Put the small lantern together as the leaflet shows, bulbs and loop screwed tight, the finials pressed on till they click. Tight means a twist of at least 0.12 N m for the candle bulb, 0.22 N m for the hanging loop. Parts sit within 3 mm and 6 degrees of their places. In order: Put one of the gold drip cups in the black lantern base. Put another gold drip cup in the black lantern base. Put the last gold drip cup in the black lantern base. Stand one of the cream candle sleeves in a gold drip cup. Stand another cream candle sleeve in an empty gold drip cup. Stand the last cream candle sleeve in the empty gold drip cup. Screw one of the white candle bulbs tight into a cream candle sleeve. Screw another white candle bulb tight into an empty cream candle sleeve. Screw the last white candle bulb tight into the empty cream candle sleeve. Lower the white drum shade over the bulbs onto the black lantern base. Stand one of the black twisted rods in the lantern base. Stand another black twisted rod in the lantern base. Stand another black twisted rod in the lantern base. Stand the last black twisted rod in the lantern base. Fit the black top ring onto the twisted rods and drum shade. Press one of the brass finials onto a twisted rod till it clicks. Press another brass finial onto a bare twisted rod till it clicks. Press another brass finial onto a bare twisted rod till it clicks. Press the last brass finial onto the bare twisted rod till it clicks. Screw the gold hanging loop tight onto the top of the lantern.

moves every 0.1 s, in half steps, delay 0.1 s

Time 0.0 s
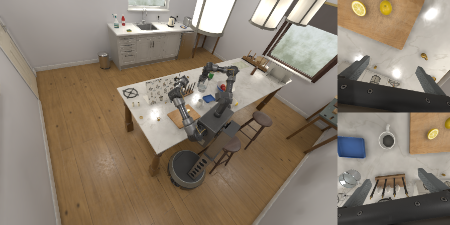C548 R636750600500600500431500428110e692675571 L556766536500600500431500428110e543694476

hold
R500496500 L500496500
R500486500e500488500 L500488500e500488500
R500474500e500474500 L500474498e500474500
R500460498e500460500 L500460498e500460500
R501450498e500454498 L501450498e502454500
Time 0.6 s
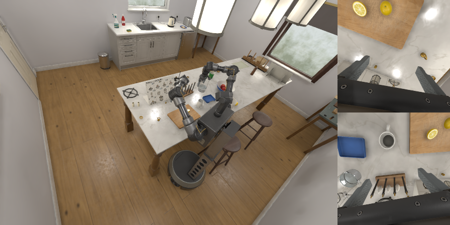C548 R636748600500600500431500428110e692673571 L556764536500600500431500428110e543691476

R500444498e499450496 L502446500e504450499
R500446500e499450496 L500446500e504450499
R500452500e500452498 L498452500e502454500
R500456500e500454500 L498454500e500456500
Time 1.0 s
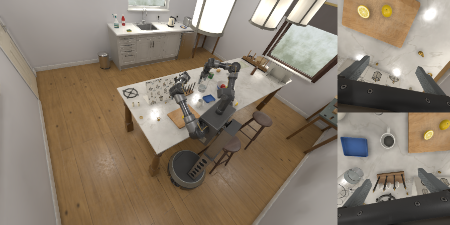C548 R636737600500600500431500428110e691663570 L556754536500600500431500428110e543682476

R500456500e500456500 L500454500e500456500
R500458498e500458502 L500456500e500456500
R500456498e500456502 L500456500e500456500
R500454498e500454502 L500456500e498454500
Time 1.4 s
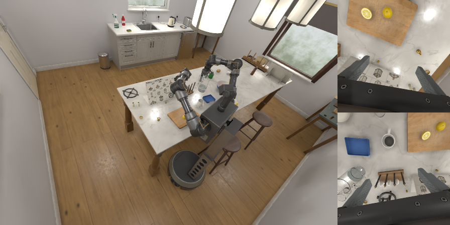C548 R636729600500600500431500428110e691655570 L556745536500600500431500428110e544673476

R500452500e500452500 L500454500e498452500
R500452500e500452500 L500454498e500452498
R500454500e500454500 L500454498e500454498
R500452500e500454500 L500452498e500454500
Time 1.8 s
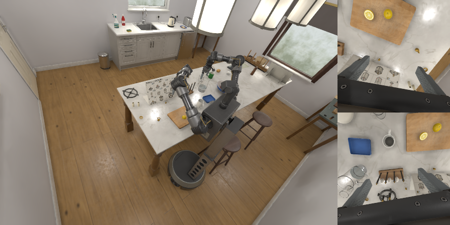C548 R636719600500600500431500428110e691645571 L556736536500600500431500428110e543664476

R500456498e500456500 L500454500e500456500
R500462498e500458502 L500462500e498460500
R500474500e503466505 L500474500e494468501
R500486500 L500488500
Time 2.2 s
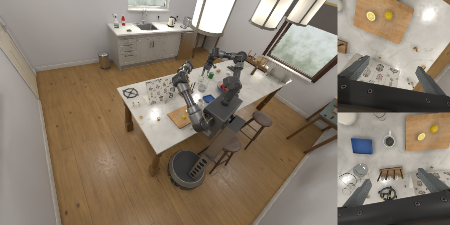C548 R636711599500600500431500428110e691637571 L556727536500600500431500428110e543655476

R500496500 L500496500
hold
hold
hold
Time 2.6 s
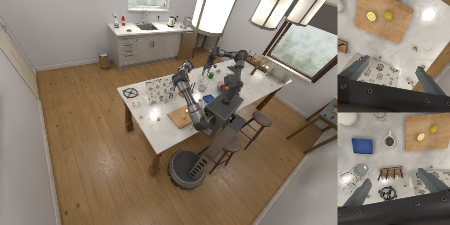C548 R636709600500600500431500428110e692634571 L556725536500600500431500428110e543653476

hold
hold
R504498501
R510498506
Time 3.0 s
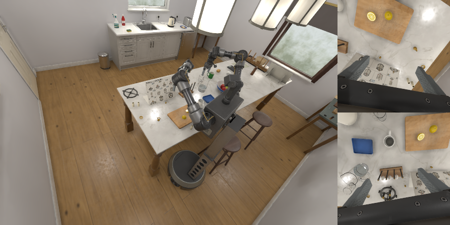C548 R636709599500600500431500428110e692634571 L556725536500600500431500428110e543653476

R518496508500502502500
R527494510503502503500
R538492511503502503500e539498492
R547494513501502504500e543498489
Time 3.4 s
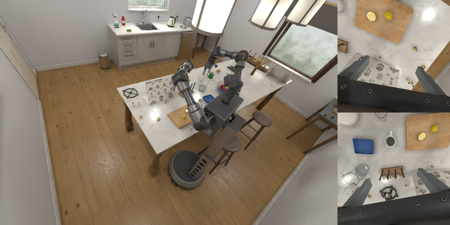C548 R639709601499600501430500429110e695635571 L556725536500600500431500428110e543653476

R553494513501502504500e550502487
R559498514501502506500e559508487
R564500515501502506500e564510486
R569506511500502508500e571516486
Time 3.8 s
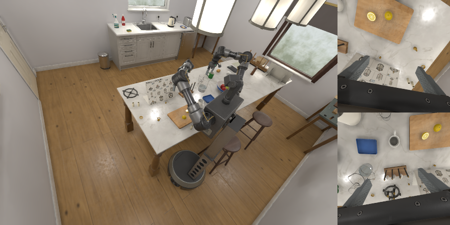C548 R649708604496600502429498429110e705635569 L556725536500600500431500428110e543653476

R572510508500500508500e575522485
R573518504501498510500e577528485
R570524501499498511500e577536485
R567534495497496511500e577544486
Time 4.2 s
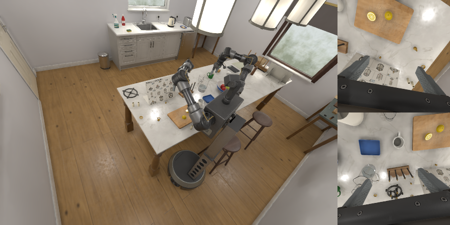C548 R663710606489599502429494429110e720639566 L556725536500600500431500428110e543653476

R560542491495494514500e576554489
R550550485493490514500e572562490
R538558480492486517500e566570493
R527564475492484517500e559576497
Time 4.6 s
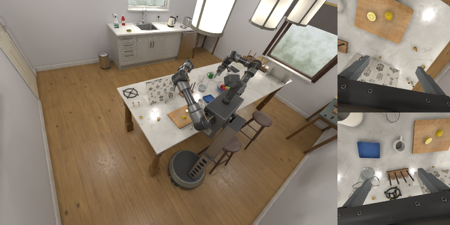C548 R675718604480598498433485427110e735650563 L556725536500600500431500428110e543653476

R511570470492480518500e552582501
R493574465493476520500e541592508
R476572461495470522500e530596513
R460570457495466522500e517592518
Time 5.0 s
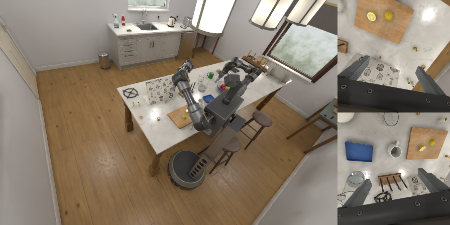C548 R678731598468594490447473420110e746667563 L556725536500600500431500428110e543653476

R446566452495462522500e501592527
R433560449497458521500e490592534
R422552446501456520500e473588540
R413544442503452520500
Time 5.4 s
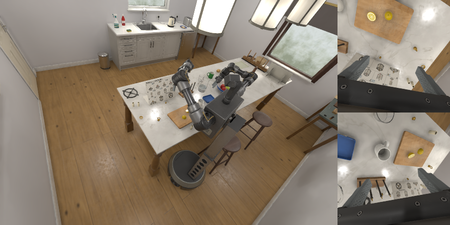C548 R668745589458588478473465410110e747685568 L556725536500600500431500428110e543653476

R410534438505448521500
R409526435507444521500e442554548 L500500498
R411516436511444518500e432538548
R416506437515444517500e424522550
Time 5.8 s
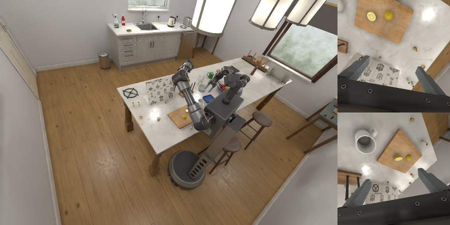C548 R651752578456583465511467406110e738699577 L556725536500600500431500428110e543653476

R422502437516442514500e417512546
R431498439518442514500e416498544
R440496443519444512500e416482542
R450494449523446509500e416472534
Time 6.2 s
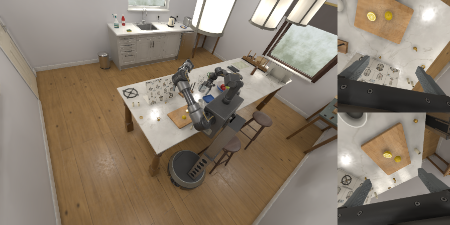C548 R635753565463583458550480416110e721702587 L556725536500600500431500428110e543653476

R459490455524446506500e417462532
R470490462526448506500e421452520
R478490471526450504500e428446516
R486490477527454501500e433438511
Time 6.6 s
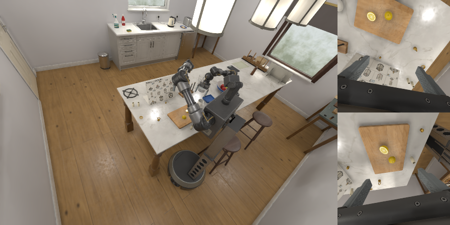C548 R626752557474588460578495438110e705695592 L556726536500600500431500428110e543653476

R492492484527456499500e435436504
R496490493526460497500e442432498
R501490498526464495500e449430494
R505490503526466495500e454430489
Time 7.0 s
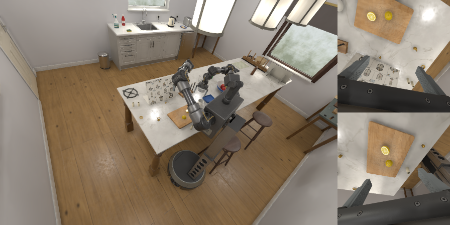C548 R624750553485594471593504464110e693682594 L556725536500600500431500428110e543653476

R508488506523470494500e460434488
R509486510523474494500e465440486
R511488512521478495500e471446483
R512488514519480493500e477450483
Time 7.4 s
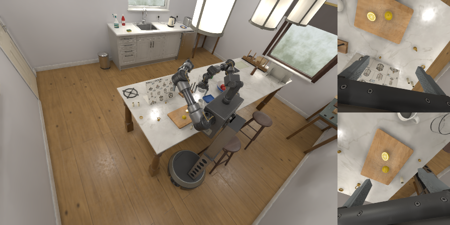C548 R626748554493599485599505485110e685669592 L556725536500600500431500428110e543653476

R510488514515484494500e481456484
R509490512513486495500e484462486
R509492510511490495500e488468486
R506494509509492496500e491474490
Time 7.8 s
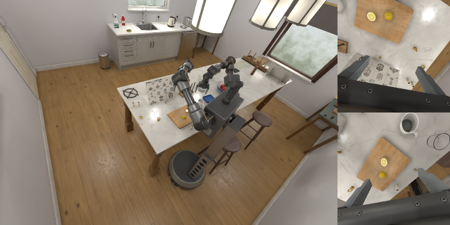C548 R628746557498600495600502498110e681660588 L556725536500600500431500428110e543653476

R503494505506494499500
hold
hold
hold
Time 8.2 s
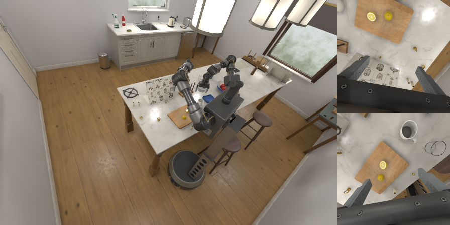C548 R628745558500600500600500502110e680657587 L556725536500600500431500428110e543653476

L491510496498508500460e499496496
L479522491496518499460e499492494
R500498500 L463536485493528498460e498490492
L452546481491538498460e499494494
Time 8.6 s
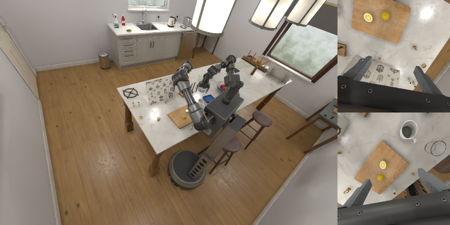C548 R629745558500600500600500502110e680657587 L554728535500600498425499434093e543652475

L438558477489548497500e494508500
L429568473487558497500
L420576471484562496500
L418578471485562498500
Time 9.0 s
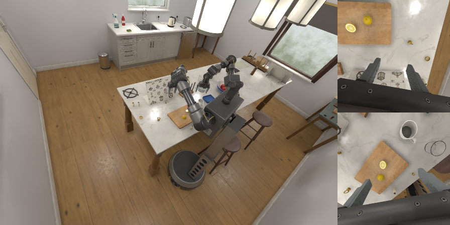C548 R629745558500600500600500502110e680657587 L541740530500599490407496463060e541653475

L418580469485564498500
L418578469485566498500e488554519
L417578467485566498500e485564520
L418580469485564498500e485572520
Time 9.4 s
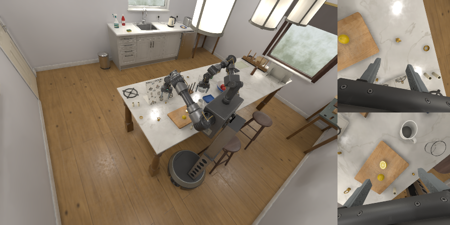C548 R629745558500600500600500502110e680657587 L525756524496598480400497506060e539662479

L416580472486564502500e483570513
L414580472487564507500e477572506
L413578473488566511500e470570495
L413578473491566513500e464570489
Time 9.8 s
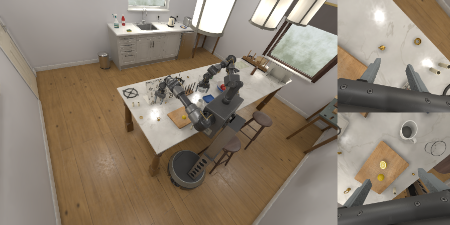C548 R629745559500600500600500502110e680657587 L508772519485596475413499548060e536676481

L413576475491564515500e457568476
R500500498 L413578475491564515500e453570469
L414578477491564515500e452566465
L414578477491566515500e452566457
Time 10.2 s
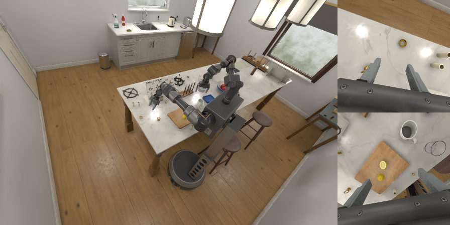C548 R629745558500600500600500502110e680657587 L491787514466592479442497581060e528690478

L418574480493562514500e452564448
L425568482495558514500e453560446
L436558485495550512500e462554450
L449546488496540509500e471544458
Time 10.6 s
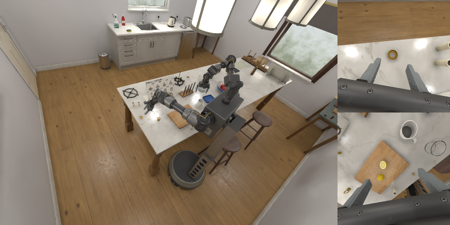C548 R628745558500600500600500502110e680657587 L476801510453588491480499598060e519703469

L463532493498528507500e479532466
L476522496499518504500
L487510497
L496502499500504502500
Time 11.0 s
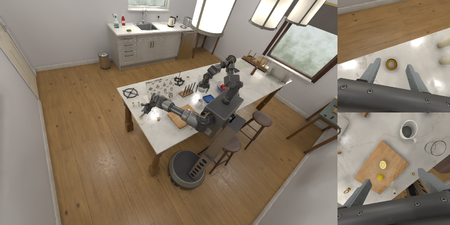C548 R628745558500600500600500502110e680657587 L469808508448586498497500600060e515710463

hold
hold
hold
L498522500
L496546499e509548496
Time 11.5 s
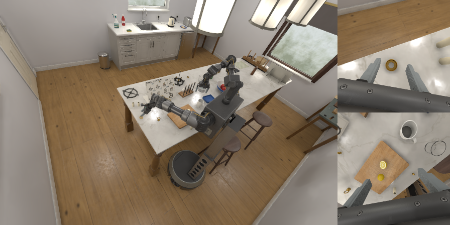C548 R629745558500600500600500502110e680657587 L469808508448585499498500600060e515710462

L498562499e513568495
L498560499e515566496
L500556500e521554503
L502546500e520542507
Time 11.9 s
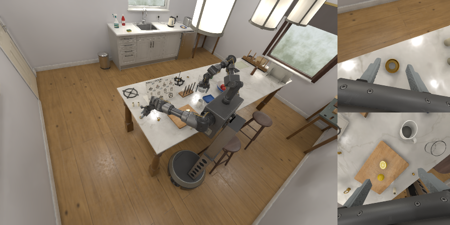C548 R628745558500600500600500502110e680657587 L468818508448585499498500600060e517721462

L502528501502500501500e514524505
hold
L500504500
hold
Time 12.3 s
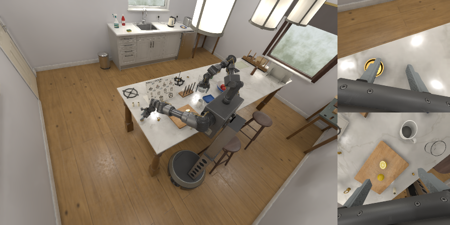C548 R629745558500600500600500502110e680657587 L468824508447585499498500600060e520726463

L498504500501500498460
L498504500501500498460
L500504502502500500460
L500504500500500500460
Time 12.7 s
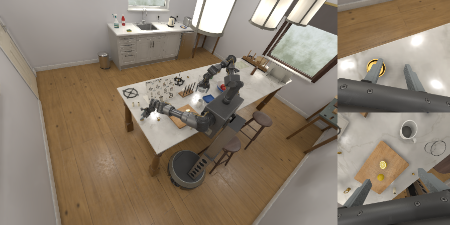C548 R629745558500600500600500502110e680657587 L468824508448585499498500600043e520726463

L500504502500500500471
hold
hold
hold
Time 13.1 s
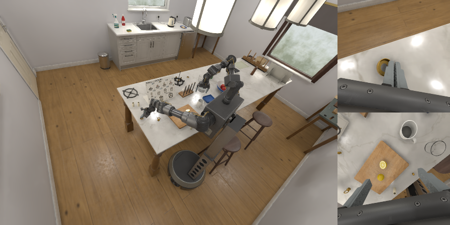C548 R629745558500600500600500502110e680657587 L468823508447585499498500600002e520726463

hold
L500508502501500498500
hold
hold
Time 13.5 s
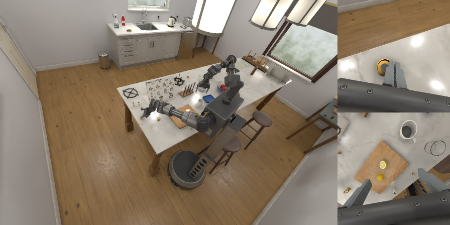C548 R629745558500600500600500502110e680657587 L468823508447585499498500600001e520726463

L500494500501500498540
L501476498501500498540
L503456489502500500540
L505442480500500500540
